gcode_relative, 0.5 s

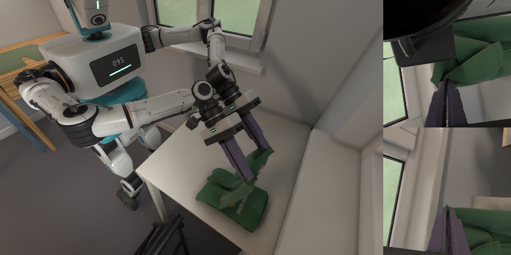R 712 -73 1068, 77 -26 -58, -60 0 -80, 5. L 712 56 1069, 79 -18 -59, -60 1 -80, 4. Base. Camera 734 -354 1507, -41 57 -72, 82 58 -1

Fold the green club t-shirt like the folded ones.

T1 G91 G1 X34.5 Y-0.6 Z-21.7 A0.0 B-1.3 C-0.1 S0.0
T2 G91 G1 X34.5 Y-1.2 Z-22.4 A0.1 B-1.2 C0.0 S0.0
